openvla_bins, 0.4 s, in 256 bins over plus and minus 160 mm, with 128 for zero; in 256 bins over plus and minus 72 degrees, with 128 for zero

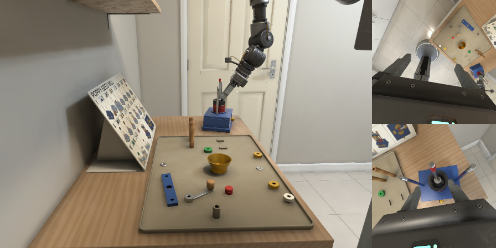R 177 -134 1130, -55 74 39, 20 -33 92, 69. L 240 -292 345, 1 94 34, -51 -29 81, 110. Base. Camera 1275, -1 -94 -34

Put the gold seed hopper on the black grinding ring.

130 154 66 128 105 118 179 128 128 128 128 128 128 255 128 128 128
